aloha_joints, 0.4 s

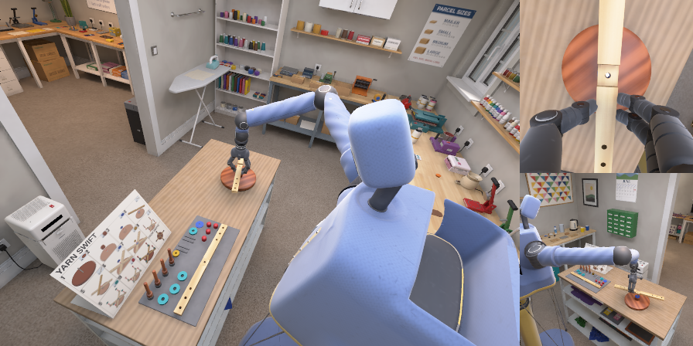R joints 105 48 -125 96 -66 5 -77, 790 -418 130, 2 -4 -100, -83 -55 1, 27, tips 0 -25 175, 15 24 177, -15 25 177. Torso joints 842. Base. Camera 89 475 1093, 40 -65 -65, -78 -61 13
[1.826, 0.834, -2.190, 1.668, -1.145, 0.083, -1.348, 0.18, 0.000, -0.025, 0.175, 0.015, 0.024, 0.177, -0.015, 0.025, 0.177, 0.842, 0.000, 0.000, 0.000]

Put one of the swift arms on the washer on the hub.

[1.817, 0.833, -2.187, 1.664, -1.143, 0.078, -1.349, 0.08, 0.000, 0.002, 0.163, 0.015, 0.002, 0.169, -0.015, 0.002, 0.169, 0.843, 0.000, 0.000, 0.000]
